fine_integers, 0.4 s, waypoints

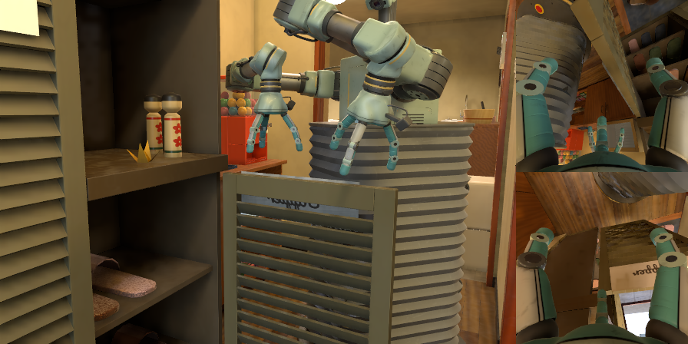R 387 6 893, 0 0 -100, 0 100 0, 142, tips 0 -82 147, 71 41 147, -71 41 147. L 296 328 891, 7 -33 -94, 73 67 -17, 138, tips 0 77 148, 66 -38 147, -68 -39 147. Camera 757 1133 993, -28 -95 -14, -96 28 0
38716,643,89347,-2,-31383,17,14210,0,-8181,14669,7068,4079,14675,-7069,4079,14675,29624,32828,89062,11371,26836,-4051,13810,0,7666,14766,6620,-3813,14711,-6764,-3904,14719

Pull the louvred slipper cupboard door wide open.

38656,601,89309,3,-31393,6,14210,0,-8180,14669,7068,4079,14675,-7068,4079,14675,29332,33125,93421,11296,26963,-3962,14210,0,8292,14671,7099,-4134,14678,-7100,-4105,14698
